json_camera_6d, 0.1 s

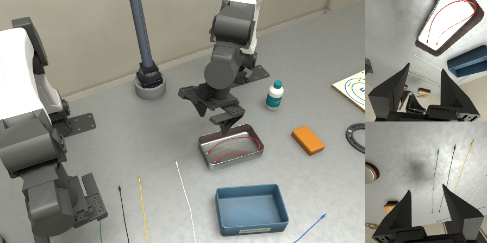R -229 171 671, 4 68 74, 89 -36 28, 75. L 78 0 809, -28 80 52, 65 56 -51, 75. Camera 732, -1 -67 -74
{"right": {"position": [-0.229, 0.171, 0.671], "rotation": [-0.458, -0.641, 0.615, 0.888, -0.363, 0.283], "gripper": 0.075}, "left": {"position": [0.078, 0.000, 0.809], "rotation": [0.704, -0.201, 0.682, 0.653, 0.559, -0.510], "gripper": 0.075}}

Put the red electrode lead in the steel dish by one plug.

{"done": true}
